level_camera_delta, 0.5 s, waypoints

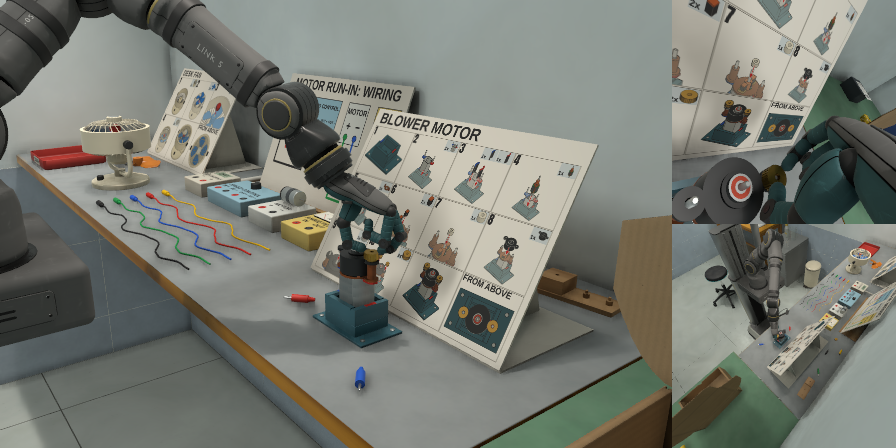R 44 295 788, 0 100 0, 95 0 -31, 7, tips 13 26 91, 15 53 91, 6 38 53. Base. Camera 411, 0 30 95, 100 1 0

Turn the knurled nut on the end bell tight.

R500501500500500500509t500494500i499506500m500499504 B499500500
